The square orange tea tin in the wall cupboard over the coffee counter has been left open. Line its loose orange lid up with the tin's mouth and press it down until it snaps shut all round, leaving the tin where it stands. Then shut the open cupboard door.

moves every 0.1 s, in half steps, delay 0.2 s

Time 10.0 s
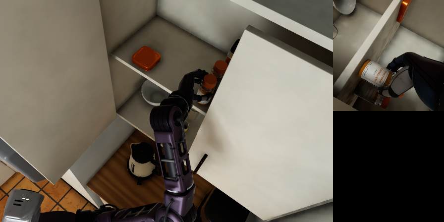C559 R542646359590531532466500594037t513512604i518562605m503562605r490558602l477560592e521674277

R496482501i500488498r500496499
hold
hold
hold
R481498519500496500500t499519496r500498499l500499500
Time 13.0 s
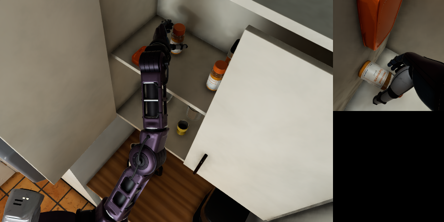C559 R521646409576531557440501580075t512495604i518583605m503582606r489581602l477581589e501673315

hold
hold
hold
hold
R496498495
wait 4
R477496482
R458494466
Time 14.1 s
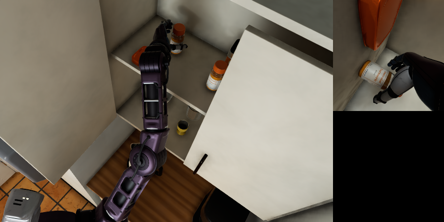C559 R521646408576531557440500580074t513496604i518582605m503582606r489583602l477583589e502673315

R446492448500502500500e526490458
R452492436501506502500e529496461
R488492427501514502500e532498459
R530494423500524500500
R563496421498530501500
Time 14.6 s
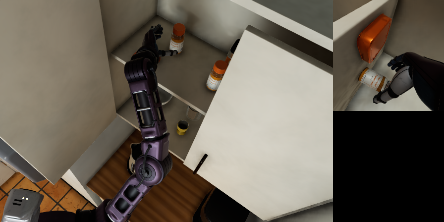C559 R512645397579531554444500583074t513496604i518582605m503582606r489583602l477583589e507671306

R578498420498534501500
R582498419500536500500
R579496422500534500500
R566496431500530500500e516500458
R550496446499524498500e508496467
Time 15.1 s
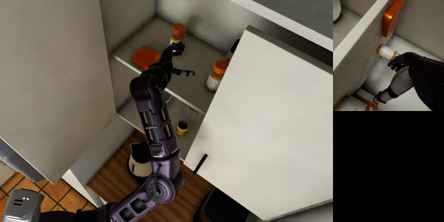C559 R531645377590531531467499595074t513496604i518582605m503582606r489583602l477583589e515672295

R526498468499514498500e503496480
hold
hold
hold
hold
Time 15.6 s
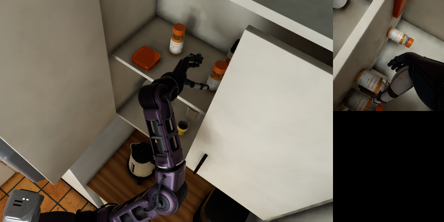C559 R538644370593531521478500597074t513496604i518582605m503582606r489583602l477583589e516672290

hold
R496500501
R497500502
hold
hold
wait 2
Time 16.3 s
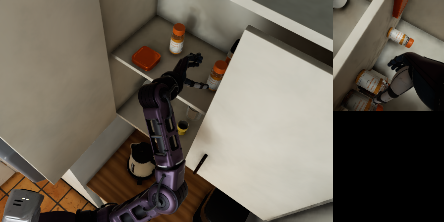C559 R538644370593531521478500597074t513496604i518582605m503582606r489583602l477583589e516672290

R515502504
R535506507
R551510512
R554510512
R543506511
R526502505
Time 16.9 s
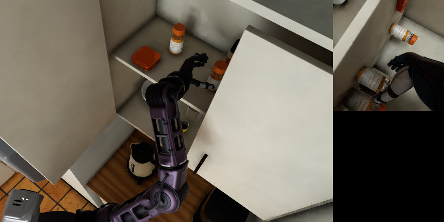C559 R546646372593531521478500597074t513496604i518582605m503582606r489583602l477583589e518674292

R508498501
hold
hold
R497500500t500506500i500494500m500495500r500495500l500495502
Rt500512500i500488500m500489500r500489500l500489503
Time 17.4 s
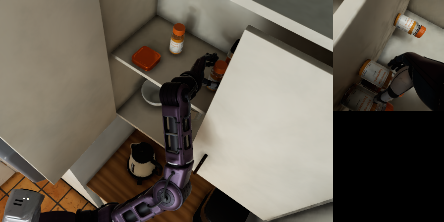C559 R551646373593531521478500597074t513496604i518582605m503582606r489583602l477583589e519675293

Rt500512500i500488500m500489500r500489500l500488502
Rt500511500i500488500m500488500r500489500l500488500
Rt500511500i500488500m500488500r500488500
Rt500511500i500490500m500489500r500488500
Rt500497500i500498500m500494500r500495500l499496500
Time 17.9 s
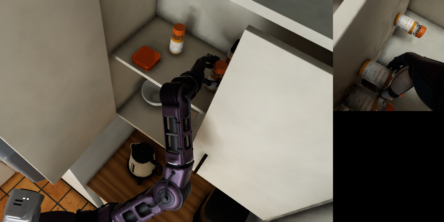C559 R551646373593531521478500597045t513510605i518567605m503568606r489569602l477565592e519675293

Rt500502499i500498499m500499499r500495500l499495500
Rt500511498i500494498m501498498l500496500
Rt501519497i500492499m501498499
Rt501519497i499492499m500497499
R494494499t501519496i499490498m500495499r500497499
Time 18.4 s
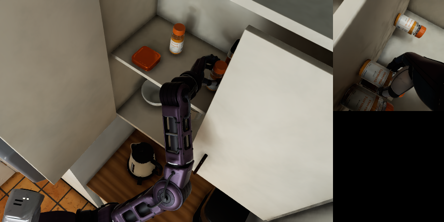C559 R551646373593531521478500597038t513512604i518562605m503562605r489558603l477560592e519675293

R496490501i499489498m500494499r501496499
R496484501
R496482501t499518497i500488498l500498500
R496486498
hold
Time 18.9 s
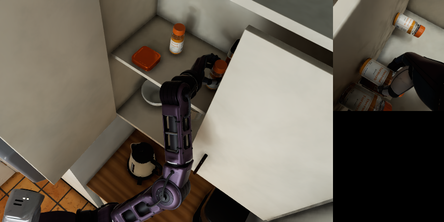C559 R551645373593531521478500597036t514514604i517563605m503562605r490557602l477560592e517674294

R496496498
R496498498
hold
R486498508500498500500
R466498525500492500500
R446498545500484500500t497519496i500489498
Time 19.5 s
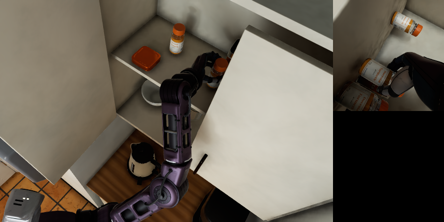C559 R551643373593531521478500597036t514513605i518562606m503561605r490557602l477559592e516673294

R433498564500480500500
R435500570500480500500
R444506566500482500500
R463512547500488500500
R482514523
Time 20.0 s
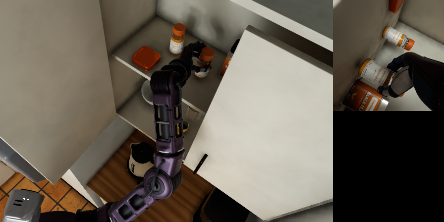C559 R539643386589531533465500594036t513513604i518562606m503561605r490557602l477559592e510672302

R495512504
R498506494502498499500
R498502494t499510499i500495499m500498500r500499500l500499500
Rt501500500i500500501m500499500r500499500l500499500
Rt500498500i500502500m500502500r500502500l500502500
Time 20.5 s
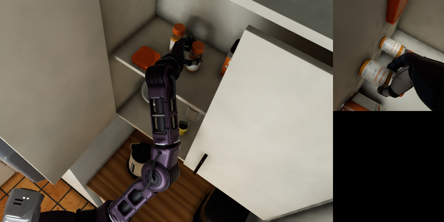C559 R536646391588531537461500592036t513513604i518562606m503561606r490557602l477560592e511673303

Rt500496500i500504500m500504500r500504500l500505500
Rt499491500i500512499m500510500r500513500l500513500
Rt499483499i500519499m500517500r500521500l499521497
Rt500488500m500517500r500517500l500517496
Rt500494500m500511499r500513499l500509497
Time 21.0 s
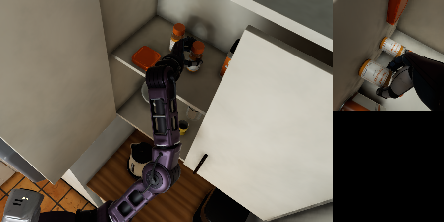C559 R536646391588531537461500592053t513505605i518571606m503569606r490566603l477570592e511673303

Rm500504499r500506499
hold
hold
hold
R473498487
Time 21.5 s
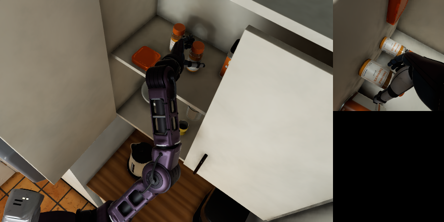C559 R536646391588531537461500592075t513496605i518583605m503582605r490583602l476583588e511673303

R451494477
R433492460500502500500
R435490446500506500500
R467492425500516500500
R507494412498526501500i500498500r500499500l500499500
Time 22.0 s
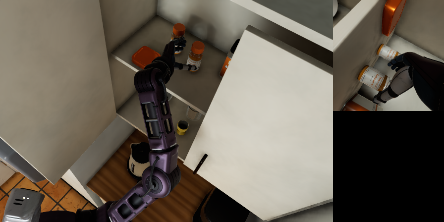C559 R526645385588530536462500593075t513496605i518583605m503583605r490583602l476583588e511670298

R552496422498534501500t500505501i499495501m500498500
R580498443500538503500t500503500i500498500r500498500l500499501e503496473
R597500466500542500500t500505501i500497501r500498500e496494491
R599500479500542500500t500500499i500499500m500498500r500498500l500499501
R585500487499538498500t500502500i500497500
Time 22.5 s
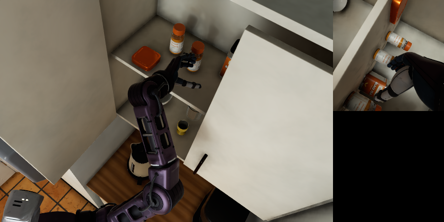C559 R538645368594531511488500599068t513499605i518579605m503581605r490581602l477582589e512669289

R567500490500530500500t500509500i500494500m500497500
R538500494t500499500i500502500m500499500
Rm500501500
R499498498499502498500m500501500
R496498498
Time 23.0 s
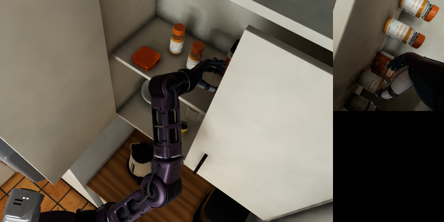C559 R553645365595532492508500600066t513501605i518579606m503579605r490580602l477581589e511669293

hold
R507500500
R524504499502502499500
R540506497500504500500
R546506496500506500500
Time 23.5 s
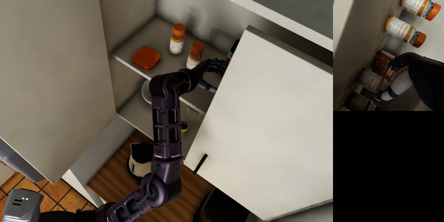C559 R556645365595531491510500600068t513499605i518580606m503579605r490580602l477581589e512669293

R541504495
R529502496
R515500497
hold
hold
